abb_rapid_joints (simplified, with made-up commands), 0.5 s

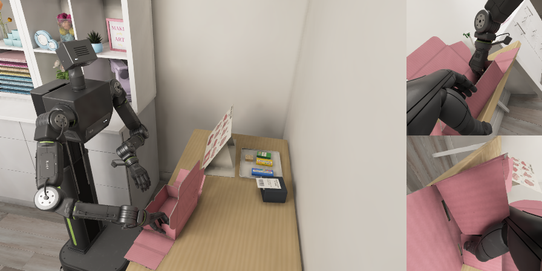R joints 23 44 -34 82 85 -39 -103, 572 -253 24, 65 -4 -76, 6 100 0, 0, tips 14 31 103, 18 41 105, 4 40 104, -10 38 102, -23 39 91. L joints 20 16 -69 118 -14 -64 45, 382 -105 88, 31 -21 -93, -76 53 -37, 56, tips 12 -5 105, 18 -74 105, 3 -74 105, -10 -74 102, -24 -76 92. Torso joints 771. Base. Camera 944 -1017 979, -24 83 -50, 96 29 3
T_ROB_R: MoveAbsJ [22.7,43.8,-34.4,81.9,85.1,-38.7,-102.8], v10, fine, tool0;
T_ROB_R: g_MoveTo 0.0;
T_ROB_R: Set_thumb [14.2,31.0,103.3];
T_ROB_R: Set_index [18.1,40.7,105.1];
T_ROB_R: Set_middle [3.9,40.4,103.6];
T_ROB_R: Set_ring [-10.1,38.1,101.7];
T_ROB_R: Set_little [-22.7,39.0,90.8];
T_ROB_L: MoveAbsJ [19.9,16.0,-69.5,117.6,-14.4,-63.6,45.0], v10, fine, tool0;
T_ROB_L: g_MoveTo 55.6;
T_ROB_L: Set_thumb [12.2,-5.5,104.6];
T_ROB_L: Set_index [17.8,-73.5,105.3];
T_ROB_L: Set_middle [3.4,-73.8,105.3];
T_ROB_L: Set_ring [-10.3,-74.2,102.3];
T_ROB_L: Set_little [-23.6,-75.6,91.5];
Set_torso [770.8];
Set_base [0.0,0.0,0.0];

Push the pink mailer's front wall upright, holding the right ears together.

T_ROB_R: MoveAbsJ [22.4,43.2,-34.1,81.0,85.9,-38.0,-104.9], v10, fine, tool0;
T_ROB_R: g_MoveTo 0.6;
T_ROB_R: Set_thumb [11.2,57.0,90.3];
T_ROB_R: Set_index [14.0,16.9,91.1];
T_ROB_R: Set_middle [4.1,37.7,101.8];
T_ROB_R: Set_ring [-9.4,34.7,99.9];
T_ROB_R: Set_little [-22.6,38.8,90.8];
T_ROB_L: MoveAbsJ [20.1,-1.9,-72.2,92.2,-23.7,-56.7,50.7], v300, fine, tool0;
T_ROB_L: g_MoveTo 55.8;
T_ROB_L: Set_thumb [12.2,-5.8,104.6];
T_ROB_L: Set_index [17.8,-73.2,105.2];
T_ROB_L: Set_middle [3.5,-74.0,105.3];
T_ROB_L: Set_ring [-10.3,-74.4,102.3];
T_ROB_L: Set_little [-23.5,-75.7,91.9];
Set_base [0.0,-0.1,0.0];
